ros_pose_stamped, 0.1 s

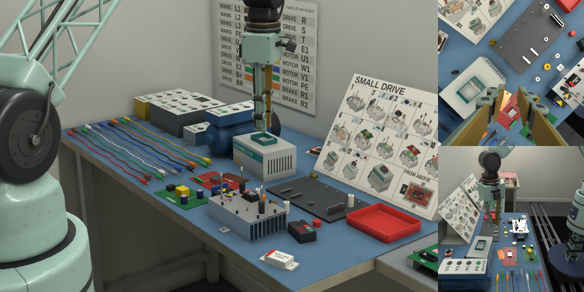R 822 359 186, -2 -1 -100, -83 -56 2, 31. Base. Camera -235 -977 734, 53 78 -34, 82 -57 -3
pose: {position: {x: 0.8221, y: 0.3591, z: 0.1865}, orientation: {x: 0.884, y: -0.467, z: -0.007, w: 0.009}}
gripper: {position: 0.0306}
base: {forward: 0.0000, left: 0.0000, turn_left: 0.000}

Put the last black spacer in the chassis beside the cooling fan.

pose: {position: {x: 0.8766, y: 0.3949, z: 0.1835}, orientation: {x: 0.932, y: -0.363, z: 0.001, w: -0.002}}
